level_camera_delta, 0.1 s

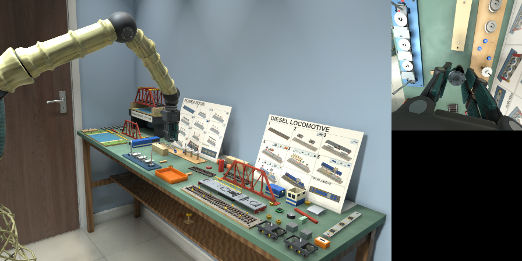R -119 412 1615, 0 100 0, 90 0 43, 33. Base. Camera 529, 1 22 97, 100 -3 0

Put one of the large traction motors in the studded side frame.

R476473472500495501490 B500500500
